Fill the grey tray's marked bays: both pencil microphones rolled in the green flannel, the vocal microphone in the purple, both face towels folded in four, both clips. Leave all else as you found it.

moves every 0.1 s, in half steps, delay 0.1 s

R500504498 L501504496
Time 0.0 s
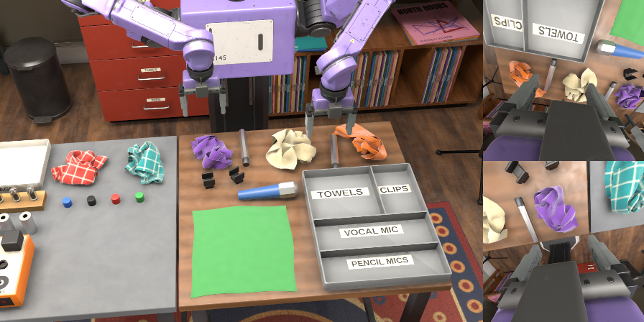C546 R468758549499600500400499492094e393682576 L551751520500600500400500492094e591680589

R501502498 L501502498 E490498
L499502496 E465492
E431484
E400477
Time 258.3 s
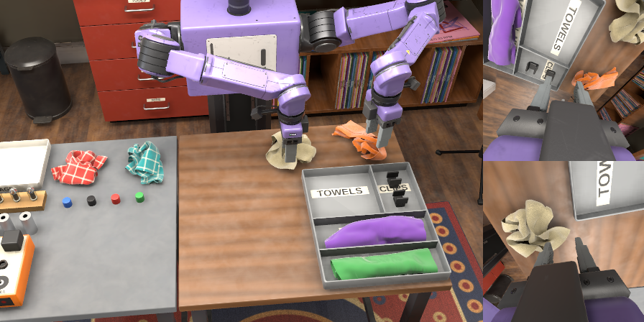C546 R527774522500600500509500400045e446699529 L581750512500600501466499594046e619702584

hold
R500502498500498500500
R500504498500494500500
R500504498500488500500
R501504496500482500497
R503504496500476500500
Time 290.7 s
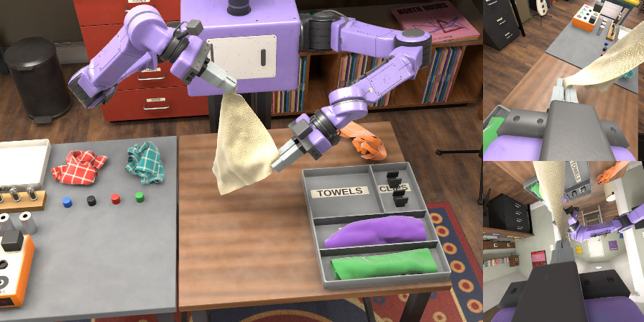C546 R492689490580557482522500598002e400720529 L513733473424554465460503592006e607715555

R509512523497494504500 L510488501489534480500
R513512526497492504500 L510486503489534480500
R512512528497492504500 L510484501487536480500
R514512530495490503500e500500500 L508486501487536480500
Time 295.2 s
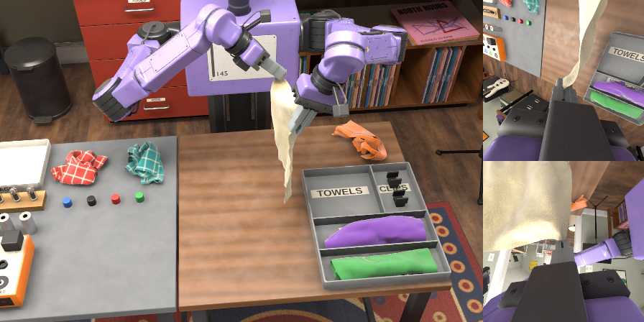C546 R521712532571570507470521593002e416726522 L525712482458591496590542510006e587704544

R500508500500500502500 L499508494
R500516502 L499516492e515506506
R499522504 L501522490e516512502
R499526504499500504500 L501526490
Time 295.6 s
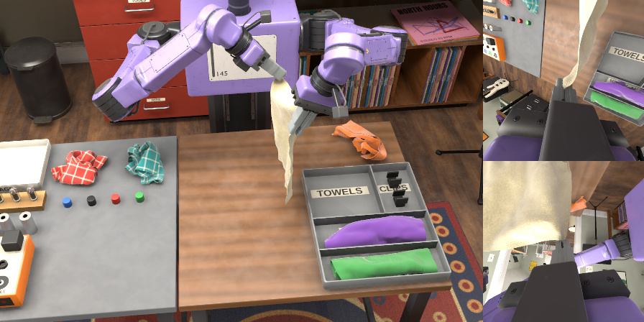C546 R521714533570571506470521593002e415726522 L525714481458591496590542510006e587704544

R499528506 L502530488
R497528506499500504500 L502530488500502500500
R497528506499500504500 L499530490
R497524504 L499524490
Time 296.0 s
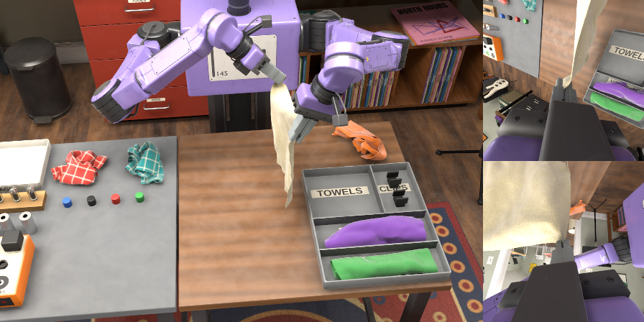C546 R521718534569572506470521593002e414728523 L525717480458591496590542509006e588707543

R500520502 L499518492
L501512494
hold
hold
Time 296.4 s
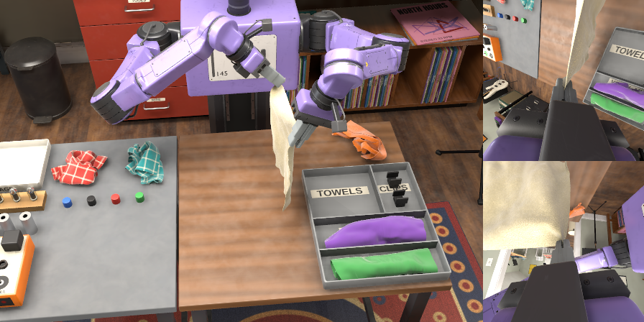C546 R520721535568573506470521593002e414729523 L525721479458591496590542509006e588709543

hold
hold
hold
hold
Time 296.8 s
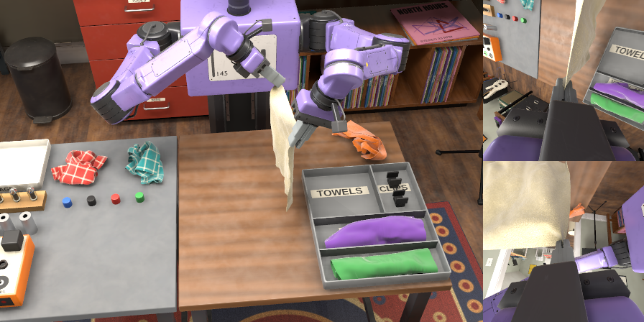C546 R520721535568573506470521593002e414729523 L525721479458591496590542509006e588709543

hold
hold
hold
hold
hold
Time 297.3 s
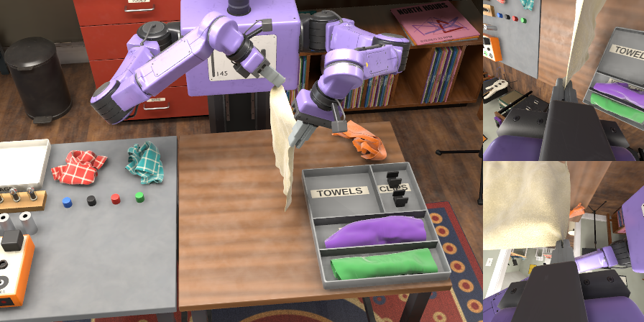C546 R520721535568573506470521593002e414729523 L525721479458591496590542509006e588709543

hold
R496512497500500502500 L495510495
R490522497 L489520494
R480534495502502502500 L481534493
R475544495504502503500 L473542492
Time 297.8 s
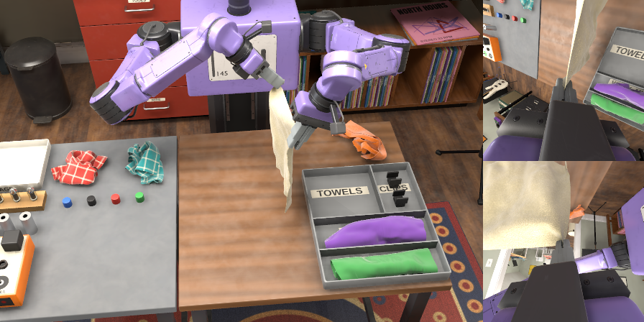C546 R520723535567574505470521593002e413729523 L524723479458591496590542509006e588709542

R469546494503504505500e468522510 L469546492e510506503
R467546493 L465546493502498500500e503514496
R465542493503502506500 L465542493e501514496
R462540495503502506500 L461538493e497516494
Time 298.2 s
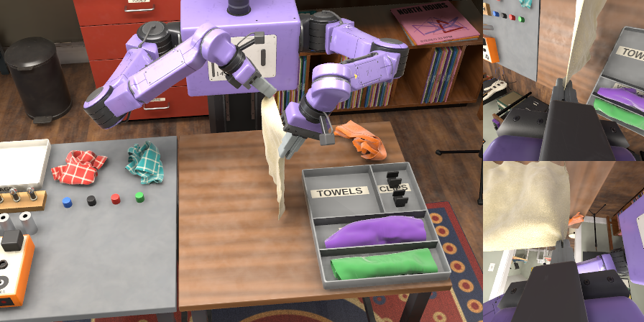C546 R514730534566575505471519594002e408735525 L519730479458591497590542509006e588712541

R458536494503502506500 L457536492500500500500e493512493
R454534494501502506500 L454534494
R450534493501502508500 L450532493
R450534493501502508500 L451532491
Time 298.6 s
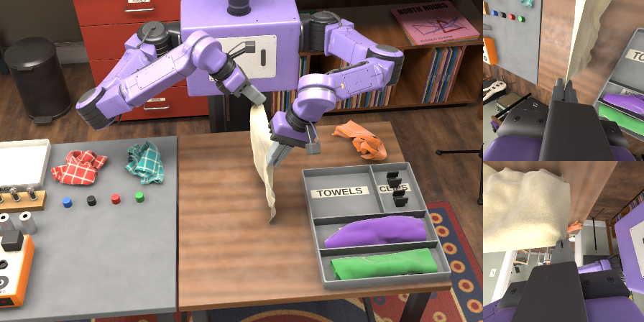C546 R507736534564577505472517594002e401738528 L512736478458591497590542510006e585715539

R448534493503502508500 L449532491
R450532493503502508500 L449534491
R450532493503502508500 L449534491
R452534494503504508500 L451534491
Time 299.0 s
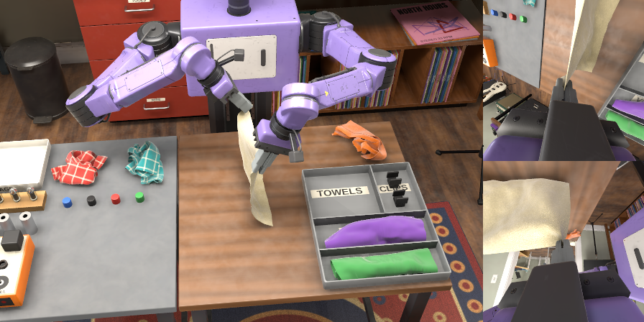C546 R499740533561579505473515595002e393740532 L504740478458591497590542510006e580717537

R452534494503504510500 L451534491
R452534494501502510500 L453534492e481510491
R450534493501502510500e461502533 L450534493e479512491
R450536493501502510500 L453534492
